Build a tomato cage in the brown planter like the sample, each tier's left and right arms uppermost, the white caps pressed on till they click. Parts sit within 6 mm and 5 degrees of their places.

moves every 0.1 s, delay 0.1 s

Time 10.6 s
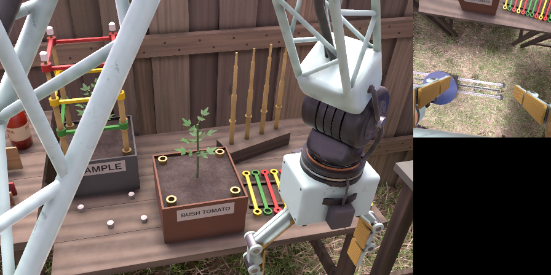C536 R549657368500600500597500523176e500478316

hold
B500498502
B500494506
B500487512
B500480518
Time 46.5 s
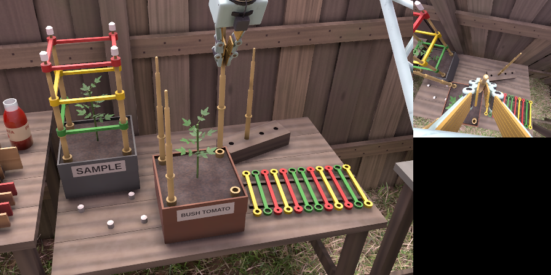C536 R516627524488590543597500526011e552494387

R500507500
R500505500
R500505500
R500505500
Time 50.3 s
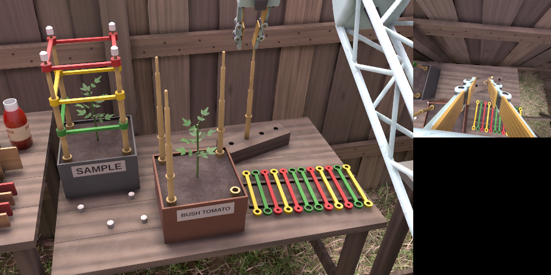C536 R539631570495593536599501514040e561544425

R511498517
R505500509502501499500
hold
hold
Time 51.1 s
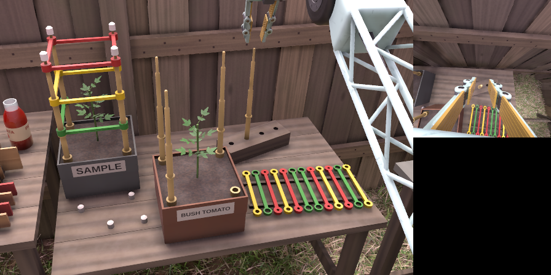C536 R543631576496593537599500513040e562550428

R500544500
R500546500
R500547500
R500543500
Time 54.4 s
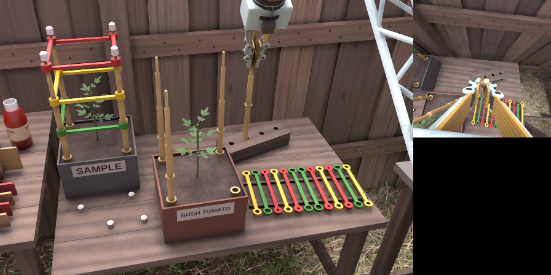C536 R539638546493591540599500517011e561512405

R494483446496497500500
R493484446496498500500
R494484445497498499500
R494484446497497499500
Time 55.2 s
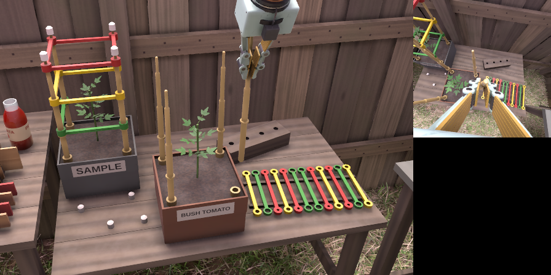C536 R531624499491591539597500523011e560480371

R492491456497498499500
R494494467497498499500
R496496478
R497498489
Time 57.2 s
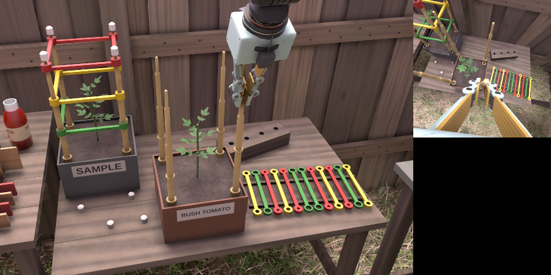C536 R526632478490592537596500526011e558474362

R500508500
hold
hold
hold
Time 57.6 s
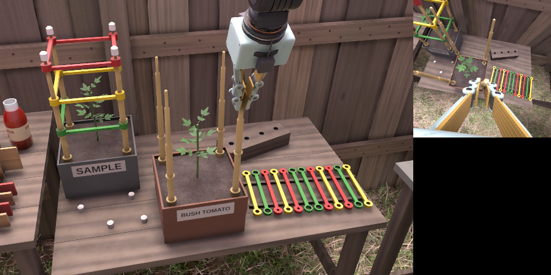C536 R526634478490592537596500527011e558475364

hold
R500517500
R500532500
R499536501
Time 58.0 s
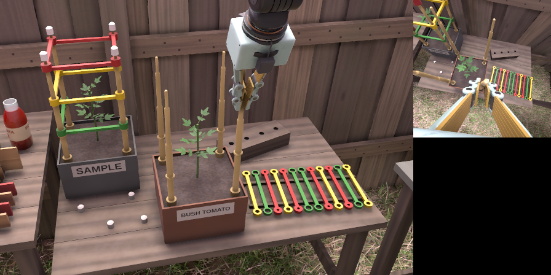C536 R526636477490593537596500527011e557476365

R500525499500500500528
R500512499
hold
hold
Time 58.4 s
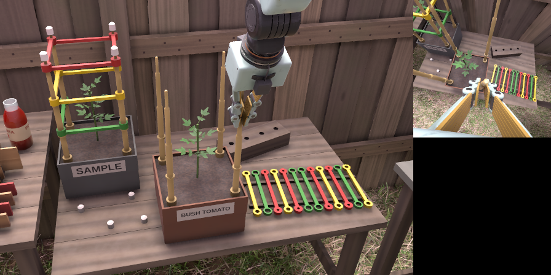C536 R526648478490592537596500527014e555481372

hold
hold
hold
hold
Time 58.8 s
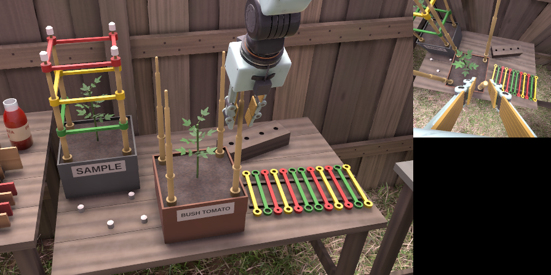C536 R526648478490593537596500526040e555481372

hold
hold
hold
hold
hold
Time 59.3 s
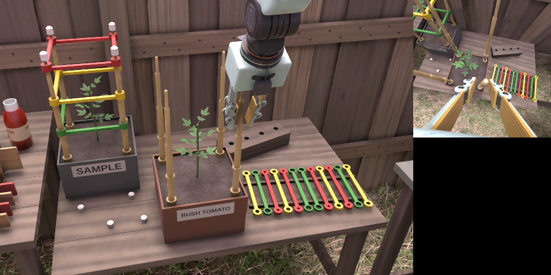C536 R526648478490593537596500526040e555481372

hold
hold
R497503511497501500500
R494507524494502499500
R495513538490504497500
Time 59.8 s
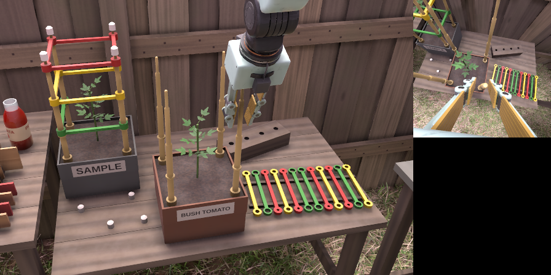C536 R526648481490593534597500526040e555482373

R500516544487505497500
R507522545487505497500
R513531541489505497500
R515539531492504498500
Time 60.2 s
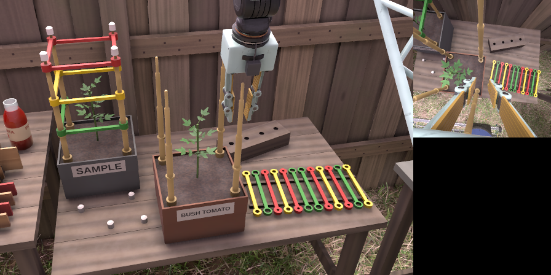C536 R527656498496599515598501519040e553498391

R515546523496503499500
R516550515499502500500
R517550511500501500481
R518550510500501500500
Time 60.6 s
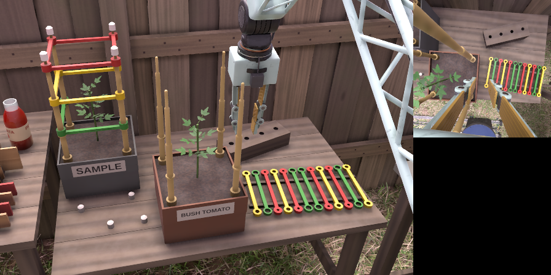C536 R534675507498600507599501515040e554517408

R517551510500501499500
R517550511500501499500
R517550511500501499500
R517550512499501500500
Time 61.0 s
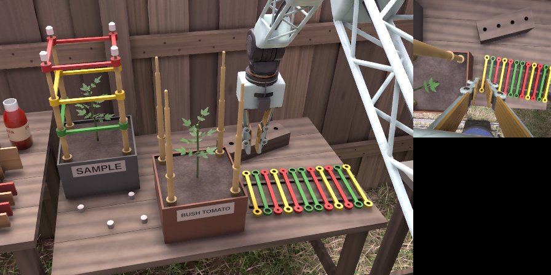C536 R542697511499600504599501513021e557533419

R516550512499501500500
R516551511499501499500
R514549509
R509545507501500499500
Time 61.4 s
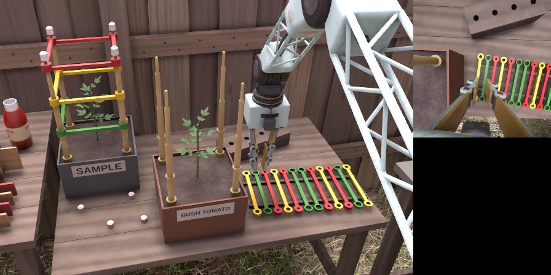C536 R549718516500600500599500512021e561552428

R506538505501500500500
R503527503
R502518501
R500508500
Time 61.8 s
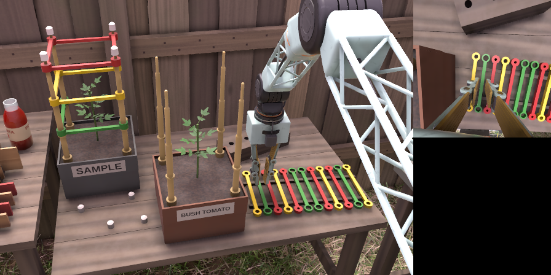C536 R551733517500600499599501512021e562566433

hold
hold
hold
R500509499500501500500
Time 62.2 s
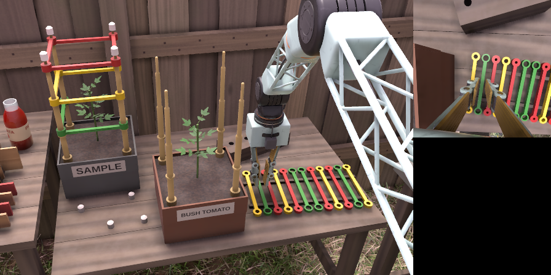C536 R551734517500600500599500512021e562567433

R501517499
R501520499
R501515500
R500508500
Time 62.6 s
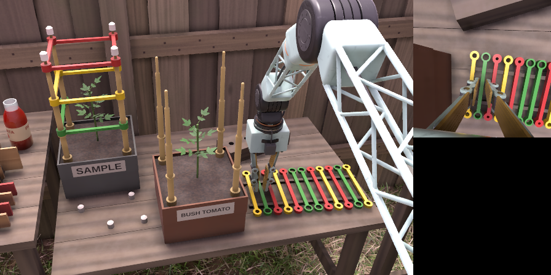C536 R551740517500600500599500511021e562571435

hold
hold
hold
R500500500500500500479
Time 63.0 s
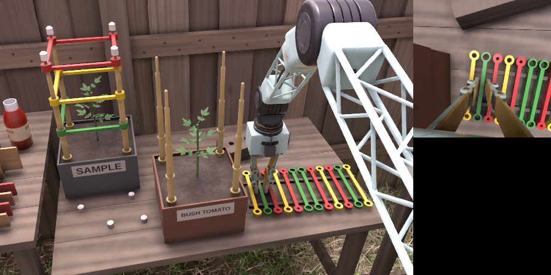C536 R551742517500600500599500511021e562573435

R500500500
hold
hold
hold
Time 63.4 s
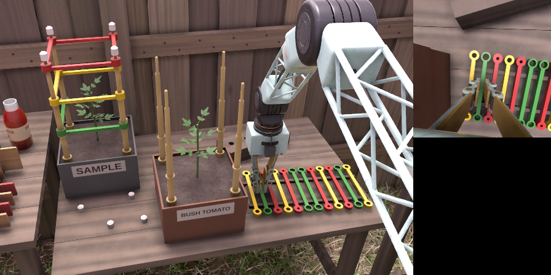C536 R551742517500600500599500511011e562573435

hold
R500498500
R500487500
R500472500500501500500
R498456500499505499500
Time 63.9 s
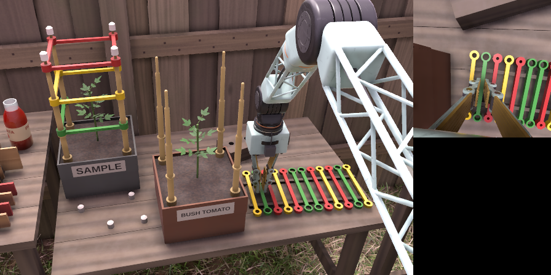C536 R551740517500600500599500511010e562571435

R495448498499510499500
R492444498498514500500
R491443499499516500500
R491444499498517500500
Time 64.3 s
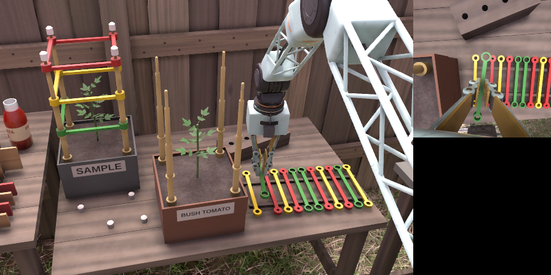C536 R550719517500600502600500498010e561555429

R491444498498517500500
R491443498499516500500
R491444497499516500500
R491444496498516500500
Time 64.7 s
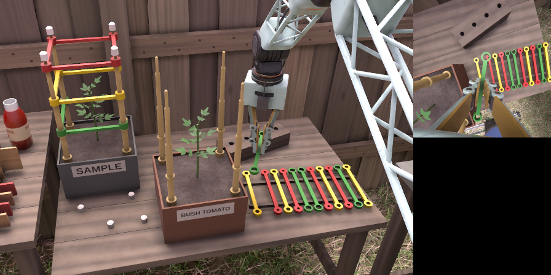C536 R546695516500600501597500474010e560539422

R491444495498516500500
R491445493498516500500
R490444491499516500500
R486447488499516500500
